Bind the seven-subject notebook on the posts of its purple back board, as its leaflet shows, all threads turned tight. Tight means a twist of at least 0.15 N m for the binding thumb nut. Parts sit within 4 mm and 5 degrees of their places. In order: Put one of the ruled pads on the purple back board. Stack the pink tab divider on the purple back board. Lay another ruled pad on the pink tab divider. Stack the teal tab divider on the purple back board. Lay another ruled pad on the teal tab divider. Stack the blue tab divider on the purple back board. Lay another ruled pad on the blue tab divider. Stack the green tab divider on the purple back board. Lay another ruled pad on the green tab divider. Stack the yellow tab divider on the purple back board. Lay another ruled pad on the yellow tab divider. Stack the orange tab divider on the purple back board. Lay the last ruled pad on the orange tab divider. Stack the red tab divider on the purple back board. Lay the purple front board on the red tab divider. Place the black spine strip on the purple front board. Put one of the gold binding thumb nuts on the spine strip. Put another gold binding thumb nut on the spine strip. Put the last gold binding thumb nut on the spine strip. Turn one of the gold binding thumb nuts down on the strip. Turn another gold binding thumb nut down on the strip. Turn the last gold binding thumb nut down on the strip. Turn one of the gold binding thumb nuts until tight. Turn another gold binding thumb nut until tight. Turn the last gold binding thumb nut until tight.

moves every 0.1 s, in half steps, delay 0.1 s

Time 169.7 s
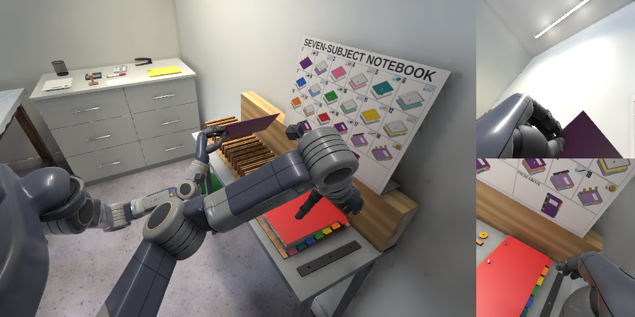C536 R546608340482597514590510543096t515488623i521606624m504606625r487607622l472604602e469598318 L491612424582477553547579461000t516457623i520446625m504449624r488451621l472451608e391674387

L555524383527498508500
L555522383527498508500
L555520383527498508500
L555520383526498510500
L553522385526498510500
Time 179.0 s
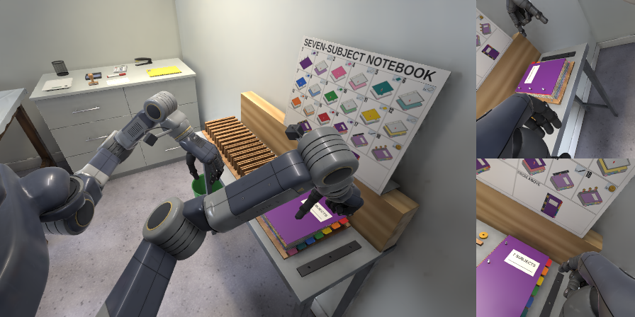C536 R546608340482597514590510543072t515488623i515605624m506543578r490539570l478538563e469598318 L474622382500600500406500533035t515478624i521428625m504428625r488427622l472425610e394618417

hold
Lt500501500i500498500
Lt500508501i499490502m500508496r500505498l501502500
Lt500520502i497478502m501524477r500519487l503515496
Lt500528500i495473499m502526462r502530467l506532480
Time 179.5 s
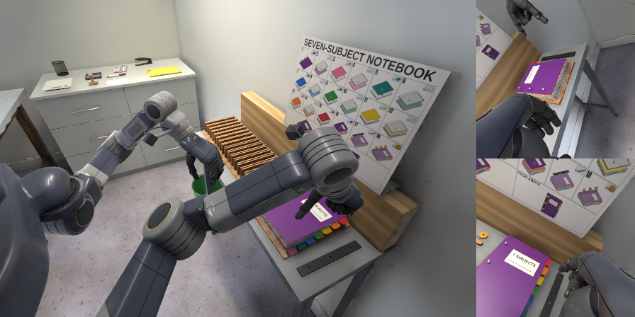C536 R546608340482597514590510543072t515488623i515605624m506543575r490540567l478539560e469598318 L474622382500600500406500533041t515483625i521421627m504433622r488430620l473426609e394618417

Lt500525497i495478496m503516461r502526453l506532462
Lm502506476r502511462l505518458
Lt500507498m500503490r501502479l502505474
Lm500501494l500501490
Lr500500498l500500498
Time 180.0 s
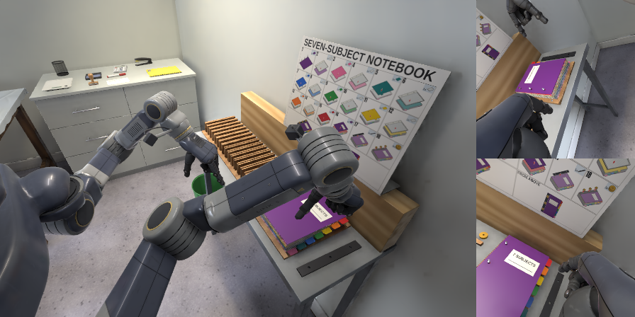C536 R546608340482597514590510543072t515488623i515605624m506543575r490540567l478539560e469598318 L474622382500600500406500533071t515512623i515394624m506457578r490460568l479462564e394618417

Lm500499497r500500498l500500498
hold
Ll500500498
hold
Re517518498
Re534542493 Ll500499499
Re546552488
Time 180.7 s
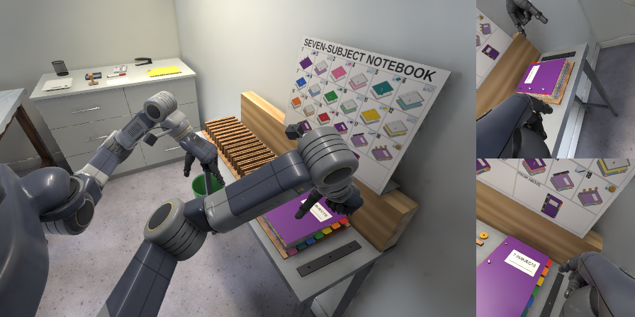C536 R546608340482598514590510543072t515488623i515605624m506543575r490540567l478539560e470600318 L474622382500600500406500533072t515512623i515394624m506456575r490460566l479462561e394618417

Re552552481
Re550546477
Re551542473
Re553538467 Le500500500
Re552534461
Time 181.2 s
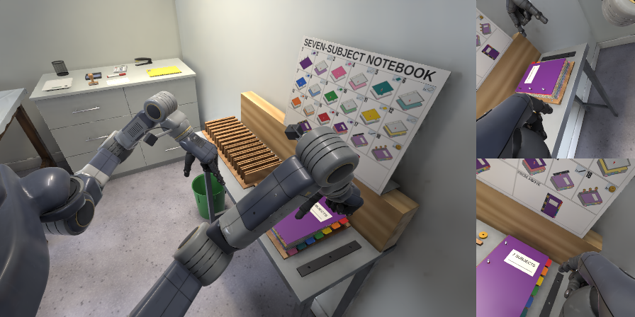C536 R546608340483598513590510543072t515488623i515605624m506543575r490540567l478539560e483614313 L474622382500600500406500533072t515512623i515394624m506456575r490460566l479461560e394618417

Re551526458
Re547520457
Re545514457
Re543508454
Re543508448
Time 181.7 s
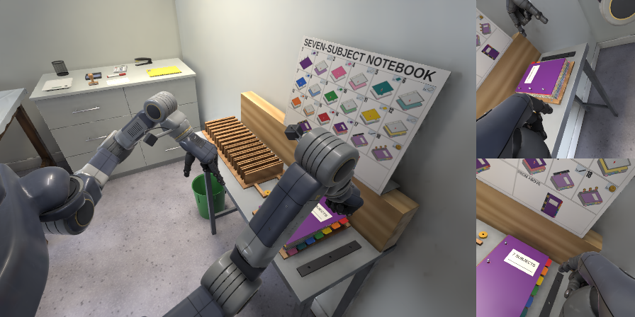C536 R546608340483598513590510543072t515488623i515605624m506543575r490540567l478539560e497621302 L474622382500600500406500533072t515512623i515394624m506456575r490460566l479461560e394618417

Re543500446
Re540498443
Re535492446
Re533484446
Re530484441
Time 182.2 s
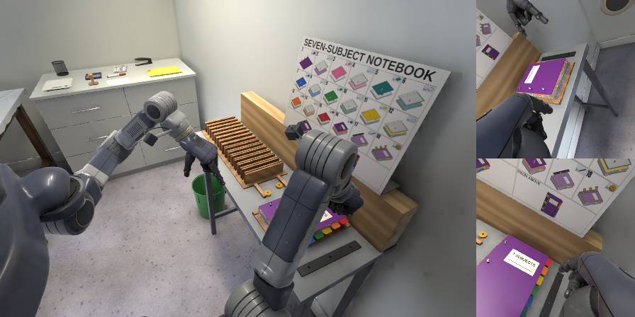C536 R546609340483598513590510543072t515488623i515605624m506543575r490540567l478539560e508621288 L474622382500600500406500533072t515512623i515394624m506456575r490460566l479461560e394618417

Re528476441
Re524472442
Re521468445
Rt500502500i500496501e515462444 Lt500496501i500502500
R497500495502496500500t500510502i500490502e510474455 Lt500485502i500510502
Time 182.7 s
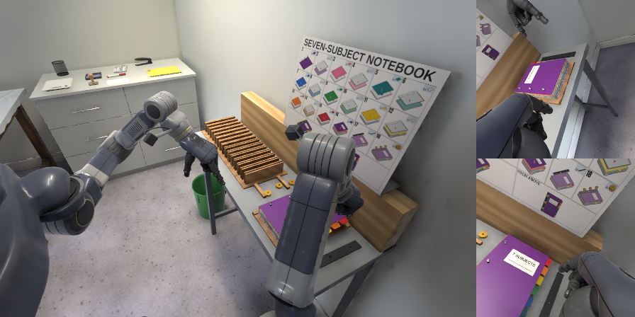C536 R546609340482598513590510543072t515488623i515605624m506543575r490540567l478539560e515614272 L474622382500600500406500533072t515512623i515394624m506456575r490460566l479461560e394618417

R496504491502490498500t500513501i500490501 Lt500483501i500512501
R491510486503478497500t500508501i500493501 Lt500487500i500515501
R486518478501466496500t500504500i500495500 Lt500490500i500513500
R486524472501458494500i500497500e505534460 Lt500486500i500513500
R482528469502450492500t500510501i500489501m500500498r500500498l501500499e504536456 Lt500485500i500512500
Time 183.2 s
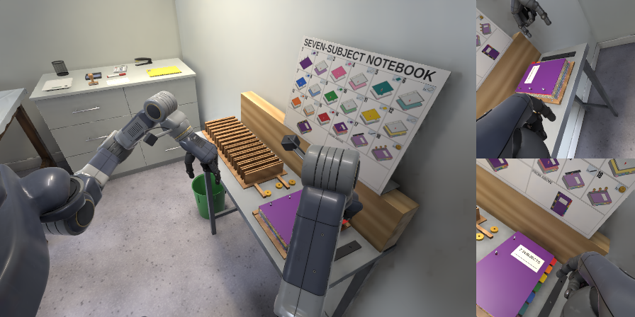C536 R544612336483598510579508560053t515500625i515593626m506543575r490540567l478539560e518616260 L474622382500600500406500533042t515492624i515414625m506456575r490460566l479461560e394618417

R479530466502448490500t500501500i500499500m500500499r500500499l501500500 Lt500493500i500509500
R479530466502448490500t500510500i500491500m500500498r500500498l500500499 Lt501489499i501512499m500500498r500500499l500500499
R481530467500446492500t500497499i500505499m500500501r500500501l500500501 Lt500499500i500504500m500500499r499500500l501500500
R481530467500446492500 Lt500498500
R479530466502446492500 Lt501489497i501513497m500500499r500500499l500500499
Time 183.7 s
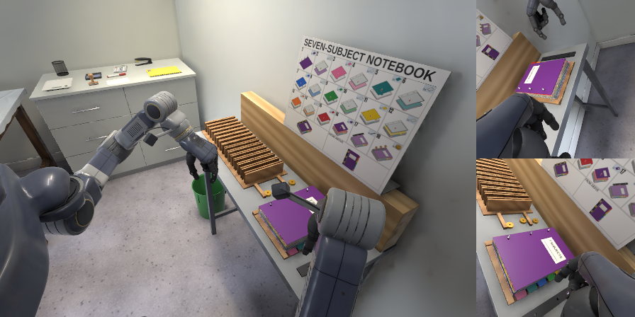C536 R539621327488599504540501592045t515506625i515587626m506543574r490540566l479539559e517628251 L474622382500600500406500533020t515478624i516428625m506456573r490460566l479461560e394618417

R479530466502446492500i500502500 Lt500501500i499500500m500500499r500500499l500500499
R481532465500448492500e496516472 Lt499503501m500500501r500500501l500501500
R479532466500448492500e498500456 Lr500500501l500500501
R478532468500448492500e496500456
R480534471502450492500e495502466 Li500499500
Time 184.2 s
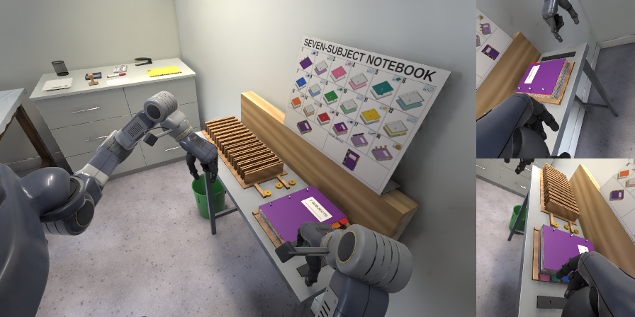C536 R535629318494600501495499600050t515502624i515592625m506543574r490540566l479539560e516632244 L474622382500600500406500533021t515479625i515429625m506457574r490460566l478461559e394618417

R482538480501458494500e496504474 L498500498
R484538488499470496500e495510485
R489534495500482498500e495516495
R492526500500490500500
R494514501
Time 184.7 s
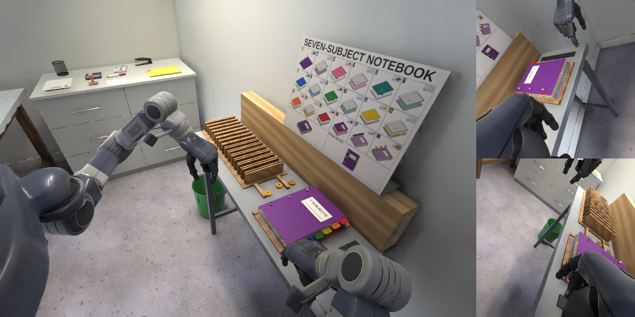C536 R531639314500600500461499592050t515502624i515592625m506543574r490540566l479539560e515634238 L474622382500600500406500533022t515479625i515428625m506456574r490460566l478461560e394618417

R496504501
R500500500
hold
hold
hold
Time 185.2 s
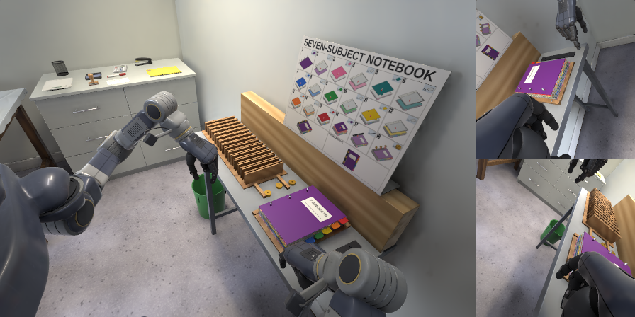C536 R531641314499600500460500592050t515502624i515592625m506543574r490540566l479539560e515635238 L474622382500600500406500533022t515479625i515428625m506456574r490460566l478461560e394618417

hold
L498498500
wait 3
B505500500
B515500500
B528500500
R503504503500500500500 B540500501
B547499501
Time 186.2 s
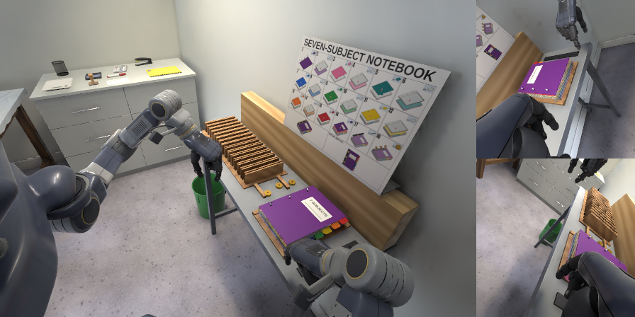C536 R536641317500600500460500592050t515502624i515592625m506543574r490540566l479539560e520635241 L479622385500600500406500533022t515479625i515428625m506456574r490460566l478461560e400618420

B548499501
B546500501
B539500500
B529500500
B517500500
